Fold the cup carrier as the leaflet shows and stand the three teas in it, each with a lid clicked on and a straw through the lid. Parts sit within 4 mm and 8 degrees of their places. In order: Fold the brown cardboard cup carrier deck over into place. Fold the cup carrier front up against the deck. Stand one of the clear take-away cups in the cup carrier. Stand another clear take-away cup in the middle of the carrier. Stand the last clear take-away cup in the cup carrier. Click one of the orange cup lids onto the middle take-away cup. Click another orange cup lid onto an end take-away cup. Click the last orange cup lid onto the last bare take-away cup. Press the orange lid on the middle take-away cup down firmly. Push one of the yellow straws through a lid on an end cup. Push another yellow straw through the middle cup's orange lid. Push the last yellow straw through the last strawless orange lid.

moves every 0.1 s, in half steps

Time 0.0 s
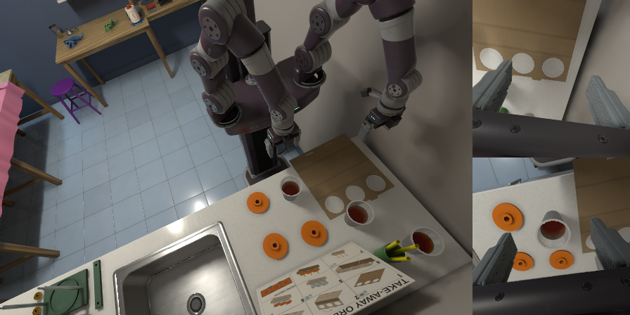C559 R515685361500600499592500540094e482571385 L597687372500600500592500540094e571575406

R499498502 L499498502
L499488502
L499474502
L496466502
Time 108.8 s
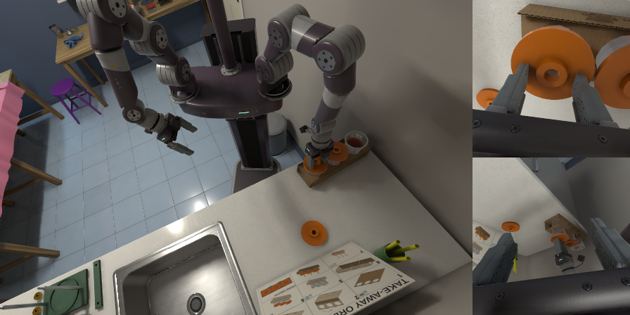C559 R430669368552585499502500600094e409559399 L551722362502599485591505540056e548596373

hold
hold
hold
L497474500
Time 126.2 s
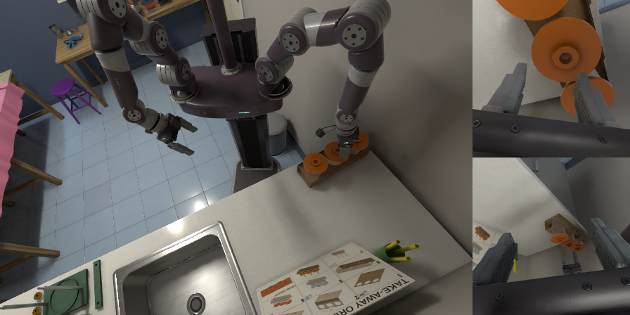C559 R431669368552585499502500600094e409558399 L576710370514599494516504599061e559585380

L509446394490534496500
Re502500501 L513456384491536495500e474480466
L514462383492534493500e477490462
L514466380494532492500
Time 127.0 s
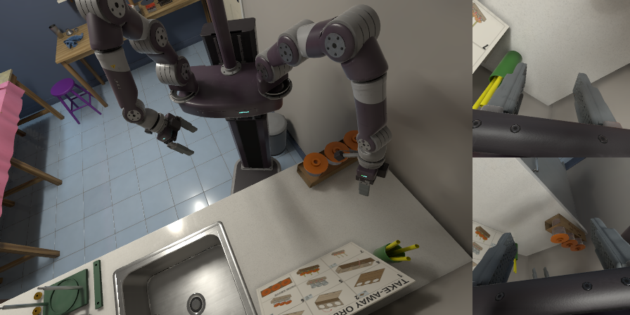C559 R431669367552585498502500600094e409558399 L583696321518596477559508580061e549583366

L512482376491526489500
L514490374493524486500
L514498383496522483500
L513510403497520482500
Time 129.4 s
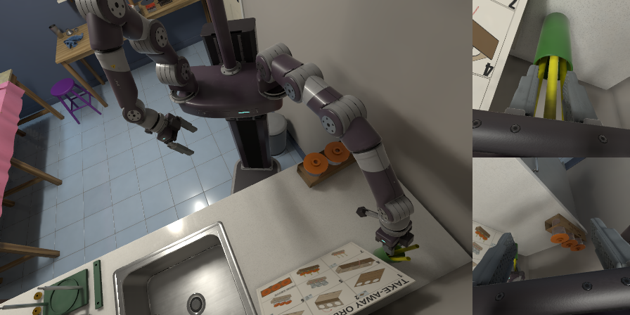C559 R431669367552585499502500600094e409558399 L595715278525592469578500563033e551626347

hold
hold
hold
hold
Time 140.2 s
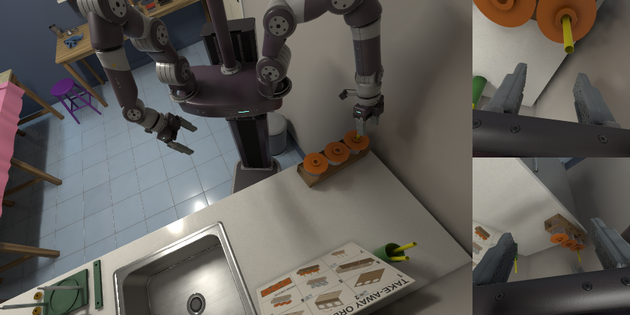C559 R430669368553585498502500600094e409559400 L597692379522595478580495559060e555576402

L499486441507508498500
L500492460504504498500
L500492466503504497500
L499490467503506497500
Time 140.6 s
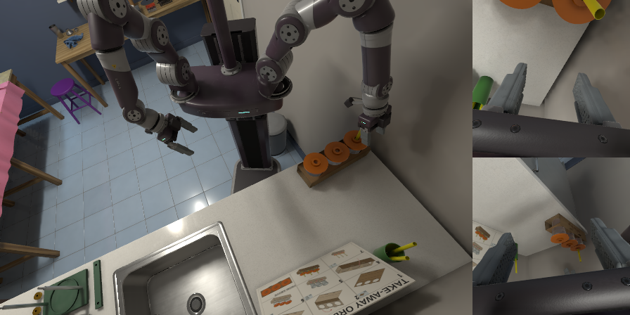C559 R431669368552585498502500600094e409559400 L598690367523596482583491555060e558573392

L499490465503506497500
L498492459503504497500
L500492436
Re500500500 L499490409498502499500e486514456
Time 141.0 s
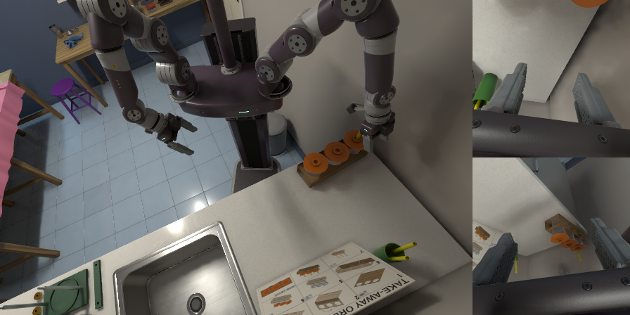C559 R431668368553585498502500600094e409558399 L597690359524595482584489553060e558572386

L500490387497502500500e480524453
L499488370496500502500
L503484359493498502500
L496498364489496504500
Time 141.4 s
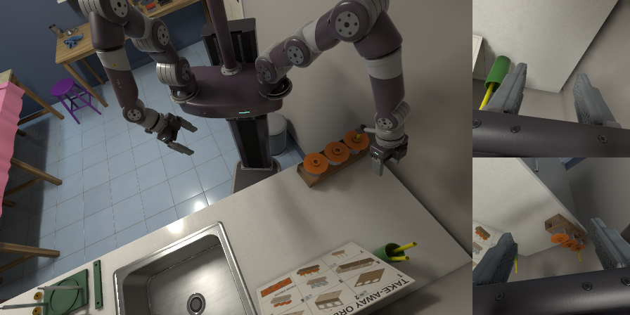C559 R431668368552585498502500600094e410559400 L598689334523595479585492553060e555579375

L495504366488494505500
L496506367488492505500
L496512370488492505500
L497518373488490508500
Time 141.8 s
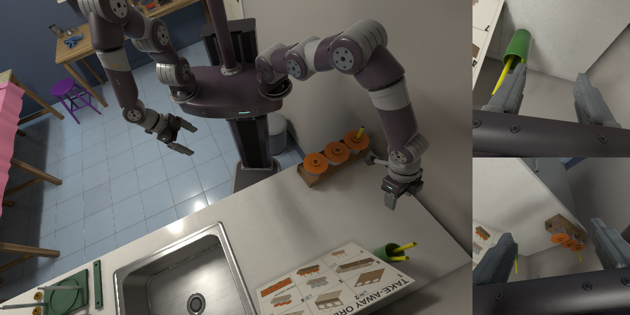C559 R431669367552585498502500600094e410559400 L599690306521594474582498558060e554591363

L495526387488490508500
L495534414489490506500
L496532446492494503500
L498516477
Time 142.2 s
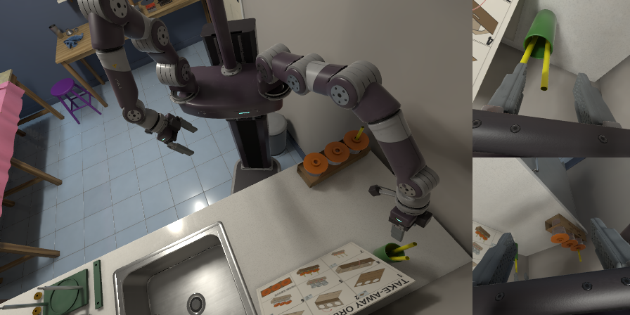C559 R431669367552585499502500600094e410559400 L598697287518594470578505563060e555607354

hold
hold
hold
hold
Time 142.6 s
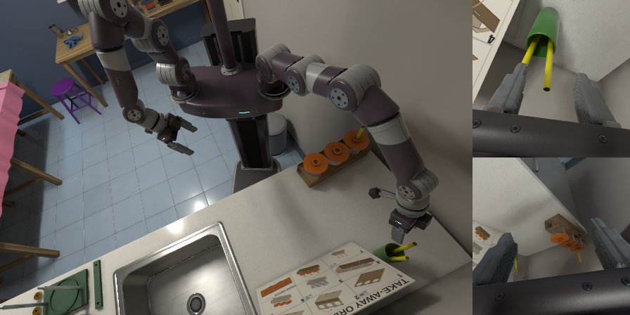C559 R431669368552585498502500600094e409559400 L598697286518593468578506563060e555608353

L496494510492504491500
L493490520486508483500
L487488524481510486500
L487492521480510493500
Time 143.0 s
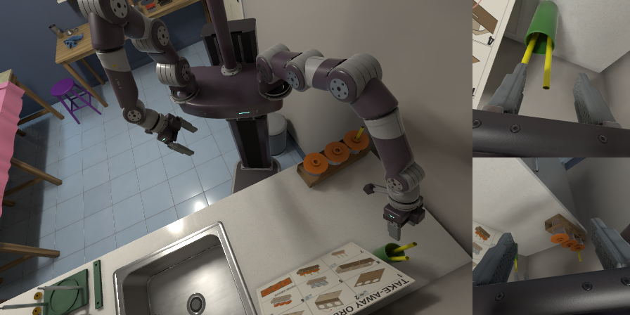C559 R431669367552585499502500600094e409559400 L597697288524588460581505558060e553601356

L495494515484506497500
hold
L500500503
hold
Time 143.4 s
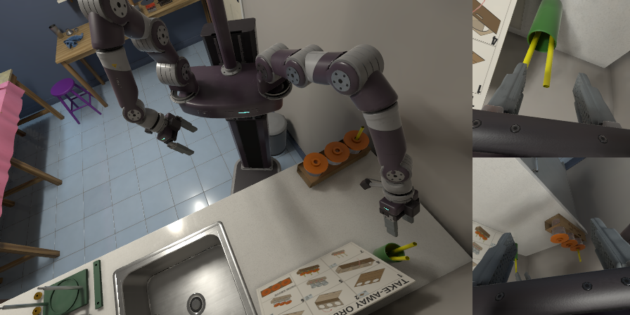C559 R431669367552585499502500600094e409559400 L597696290524585453583507556060e554599357

hold
hold
hold
hold
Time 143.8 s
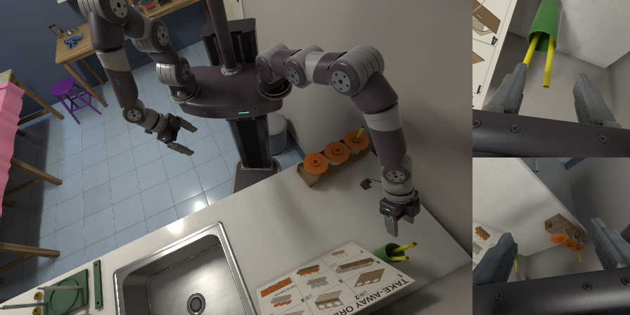C559 R431669367552585499502500600094e410559400 L597696290524585453583507556060e554598357

L496498507
hold
hold
L509496487500502500497
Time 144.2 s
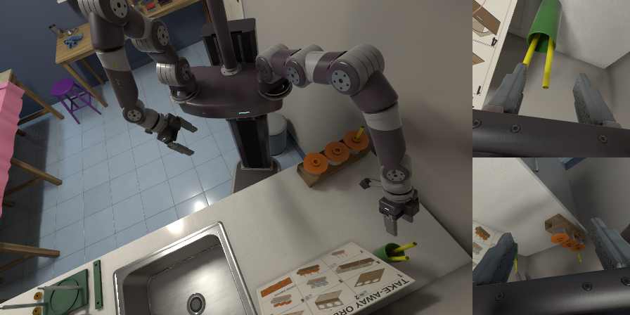C559 R431669367552585499502500600094e410559400 L597696290524585453583507556060e554598358

L518496470
L523500464500500500497
L523500464499500502497
L523500462497500500497
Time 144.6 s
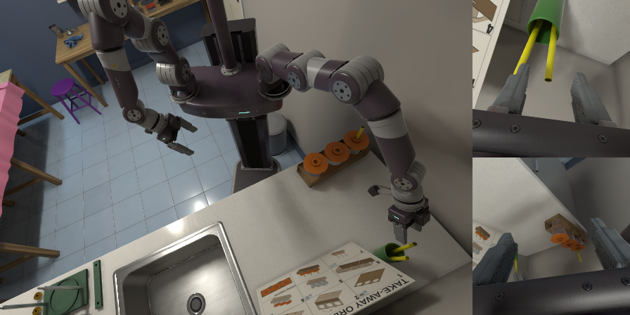C559 R431669367552585499502500600094e410559400 L601697283523586454583508555054e556605355

L520500465497500500497
L515514473498502499497
L507532482498502499497
L501548490498500499497
